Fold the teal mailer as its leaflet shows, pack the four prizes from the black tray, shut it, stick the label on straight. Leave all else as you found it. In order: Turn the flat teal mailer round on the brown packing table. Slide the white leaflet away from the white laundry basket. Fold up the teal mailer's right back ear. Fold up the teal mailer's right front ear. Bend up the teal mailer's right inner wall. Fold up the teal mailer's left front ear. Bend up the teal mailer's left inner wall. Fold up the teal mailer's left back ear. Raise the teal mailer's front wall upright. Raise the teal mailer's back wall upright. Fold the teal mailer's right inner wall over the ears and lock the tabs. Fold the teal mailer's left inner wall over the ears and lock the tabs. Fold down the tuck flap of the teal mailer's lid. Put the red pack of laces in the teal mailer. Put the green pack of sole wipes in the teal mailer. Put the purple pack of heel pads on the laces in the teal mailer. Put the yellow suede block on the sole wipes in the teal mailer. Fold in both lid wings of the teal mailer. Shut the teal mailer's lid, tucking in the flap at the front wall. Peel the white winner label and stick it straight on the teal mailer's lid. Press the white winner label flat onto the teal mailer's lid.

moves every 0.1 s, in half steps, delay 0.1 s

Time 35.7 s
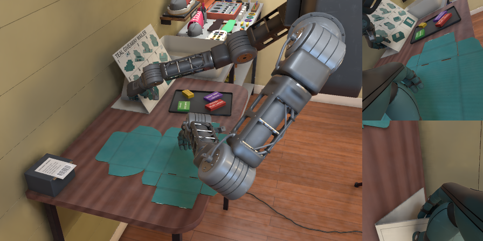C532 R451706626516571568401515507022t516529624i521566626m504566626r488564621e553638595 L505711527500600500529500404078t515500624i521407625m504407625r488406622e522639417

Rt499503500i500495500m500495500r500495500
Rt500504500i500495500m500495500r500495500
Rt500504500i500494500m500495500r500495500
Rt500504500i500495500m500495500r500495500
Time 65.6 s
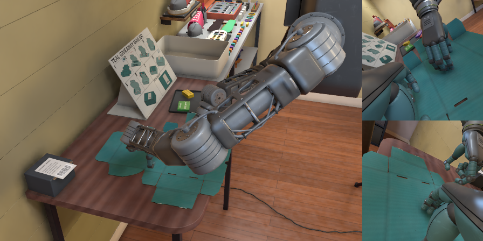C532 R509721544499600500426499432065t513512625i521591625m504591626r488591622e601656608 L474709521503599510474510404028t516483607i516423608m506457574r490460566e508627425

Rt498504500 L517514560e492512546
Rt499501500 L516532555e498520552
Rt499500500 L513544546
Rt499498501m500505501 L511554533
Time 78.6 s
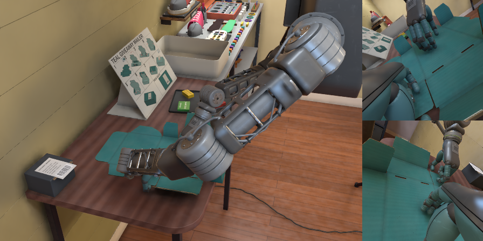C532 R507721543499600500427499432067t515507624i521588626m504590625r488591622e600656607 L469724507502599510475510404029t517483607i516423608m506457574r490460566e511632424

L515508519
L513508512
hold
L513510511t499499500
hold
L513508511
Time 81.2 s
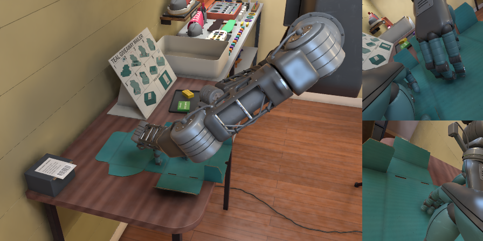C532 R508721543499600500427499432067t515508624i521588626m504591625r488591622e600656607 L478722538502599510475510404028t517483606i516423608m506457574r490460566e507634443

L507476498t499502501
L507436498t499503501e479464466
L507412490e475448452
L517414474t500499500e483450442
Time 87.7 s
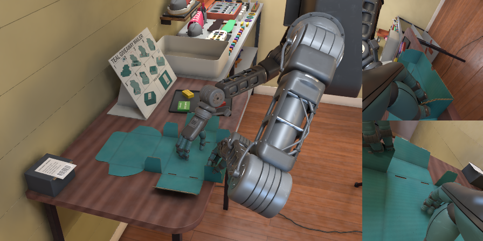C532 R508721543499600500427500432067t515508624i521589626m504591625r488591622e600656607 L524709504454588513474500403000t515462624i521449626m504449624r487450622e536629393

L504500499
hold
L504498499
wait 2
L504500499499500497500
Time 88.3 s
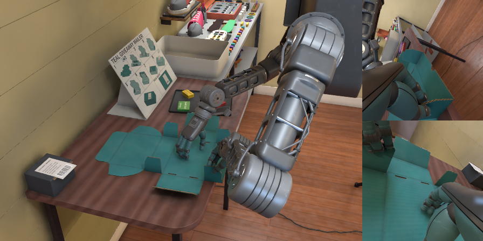C532 R508721543499600500427500432067t515508624i521589626m504591625r488591622e600656607 L524709504454588513474500403000t515462624i521450626m504449624r488450622e536629393

L503498499499500496500
L489490503498500487500
L472484508495500477500
L459482510492500472500
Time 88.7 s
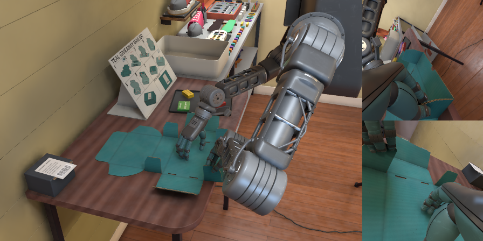C532 R508721543499600500427500432067t514508624i521589626m504591625r488591622e600656607 L522708505460591511474501403000t516462624i521450626m504449624r488451622e533627394

L455486511492498472500
L451492510492498472500
L448500511492500472500
L446506510492500472500
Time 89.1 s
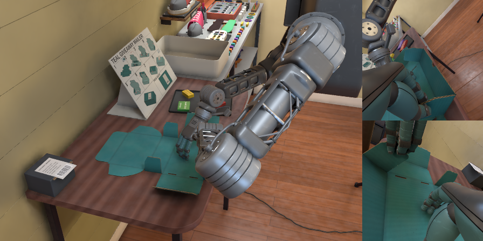C532 R508721543499600500427500432067t514508624i521589626m504591625r488591622e600656607 L515705507481598505475500403000t516462624i521450626m504449625r488454621e521621400

L449514509492500472500
L453522508492500472500
L456528507491500474500
L461534504491500474500
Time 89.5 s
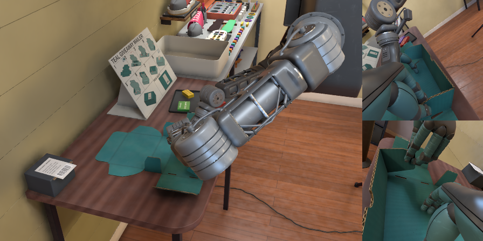C532 R508721543499600500427500432067t514508624i521589626m504591625r488591622e600656607 L507707509499600500474500403000t517462624i521450626m504449625r488454621e511617409

R517524507501502498500i500501500 L469534505493500475500
R515486507504512495500t501492501i500505500m500503501r500504500 L482524503497500484500t499480492
R515442505507524492500t501484500i500511500m500509501r500511500 L496514499
R516410497507530492500t500484499i500511500m500513501r500511500
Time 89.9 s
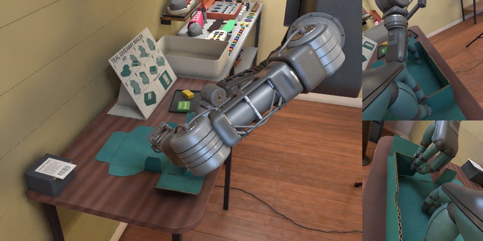C532 R510718544503600502423503437076t515502625i521593626m504593625r488593622e601656607 L501712511517599496474501403000t516462624i521450626m504449625r488454621e508621416

R523414493507532490500t500488498i500508499m500511499r500509500
R539446489505534491500i500505499r500506500
R540480487501536496500i500503499
R523526488500536500500m500501500
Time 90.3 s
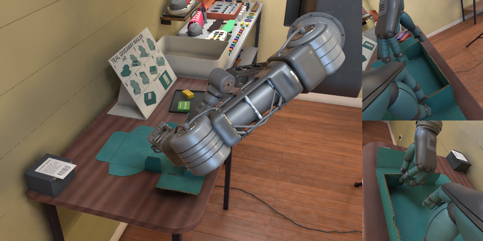C532 R516703542509599504410510458096t515488623i521602625m504606625r488606622e606658604 L501712511517599496474501403000t516462624i521450626m504449625r488454621e508621417

R500562494500534500500
R495574496500522500500
R498570499
R500560500 Lm501504498
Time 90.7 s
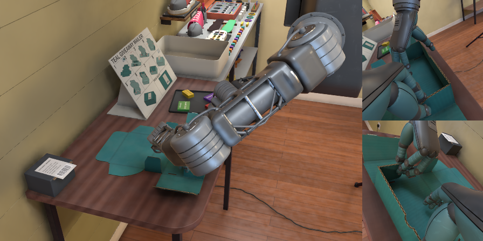C532 R517715541510599502403510477096t515488623i521606624m504606625r488607622e612661596 L501712511517599496474500403000t516462624i521450626m504449625r488454621e508621417

R500544500t500507501i500495501m500494500r500495500
R500528500t500506502m500494501
R500528500i500494501
R498526499t500512503r500493500
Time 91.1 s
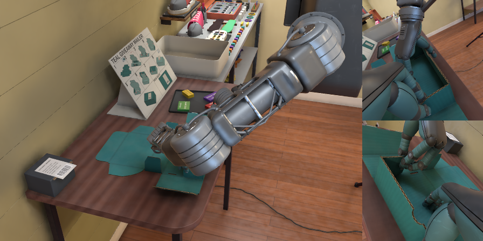C532 R516720541507600502403507477096t515488623i521601625m504601624r488602622e613661595 L500712511516599496475500403000t515462624i521450626m505449624r488454621e508621417

R498526499t500515503i500497501
R498524499m500498502
hold
hold
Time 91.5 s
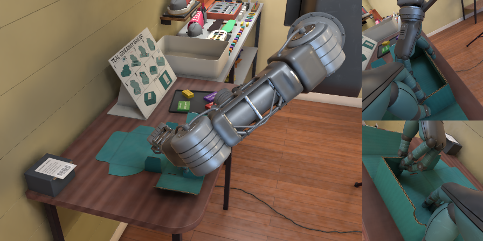C532 R515720541505600502403506477089t516494624i521598626m503599624r488596622e613662594 L500713511516599496475500403000t515462624i521450626m505449624r488454621e508621417

R499524502
Rt499505501i500501500m501500501 Lt501485494i499509496m500502498
Rt499504501i500502500m501501501 Lt500495498i500503499m500501499
Rt499504501 Lt500501500i500499500m500499500r500499500
Rt499504501 Lt500503500i500494502m500496501r500496500
Rt499504501i500502499 Lt500504500i500493501m500494501r500494500
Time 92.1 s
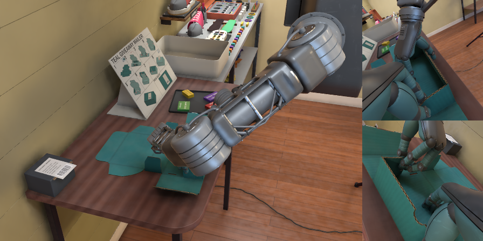C532 R515720541505600501403506477091t516493623i521598627m503599624r488596622e613662594 L500713511516599496475500403000t514464624i521450626m505449624r488454621e508621417

Lt501510500i500483500m500488501r500486501
Rt499504501i500503499 Lt501507500r500489500
Lt500503500i501491498r500490500
Lt500499500i501498499m499497500r499493501
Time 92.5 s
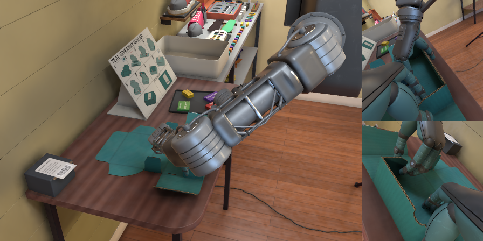C532 R515720540505600502403506477091t516492623i520597627m503599624r488596622e612662594 L501713511516599496474500403022t515473625i520435626m505437625r488441621e508621417

hold
L492498499t500501500i500499500m500497500r499495501
L467500506499500497500m500498500r500497500
L439500514
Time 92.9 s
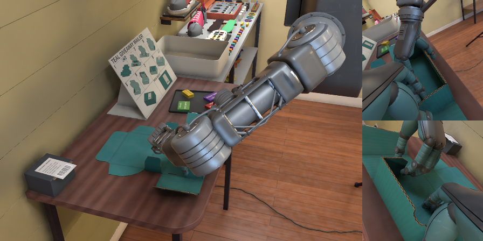C532 R515720540505600502403506477091t516492623i520597627m503599624r488596622e612662594 L500713511517599496474500403023t515472625i521434625m504434625r487434622e508621417

L425500518
L424500516499500497500e484506545
L424500516e481504553
L423498518e482506557
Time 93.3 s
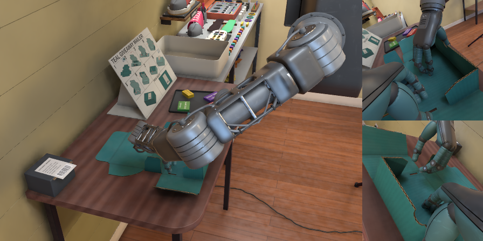C532 R515720540505600502403506477091t516492623i520597627m503599624r488596622e612662594 L485713515519598495474500403025t515473625i521433625m504433625r487433622e505624425

L423498518498500499500e485508562
L428500515499500497500t500494500i500505500m500505500r500505500e488506563
L455500509500500500500
Lt500494500i500506500m500505500r500505500
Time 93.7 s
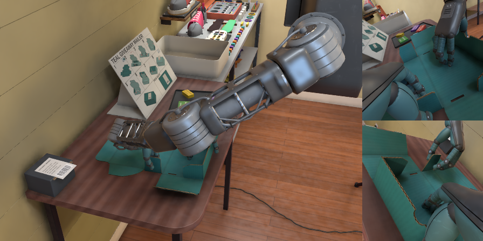C532 R515720541506600502403506477091t516492623i520598627m503599624r488596622e612662594 L469712520521598495474501403020t515470625i521435626m504436625r487435622e502625439

Lt500495500i500506500m500505500r500506500
L499500496499500502500t500495500i500506500m500505500r500505500
L499500497t500495500i500506500m500505500r500506500
Lt500495500i500506500m500505500r500506500
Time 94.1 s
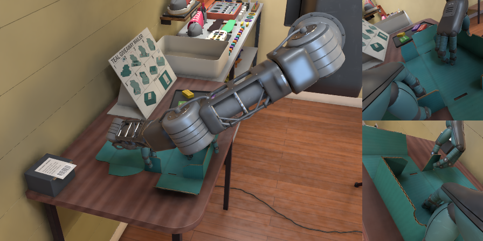C532 R515720540505600502403506477091t516492623i520598627m503599624r488596622e612662594 L469712520519598495474500403006t515464625i521443626m504442625r487442622e502625440

Lt500495500i500506500m500505500r500506500
L499498497t500498500m500505500
L508492494501500504500t501491497i499506498m500502499r500506500
L517486493501500511500t502482492i499509495m500503497r500503499
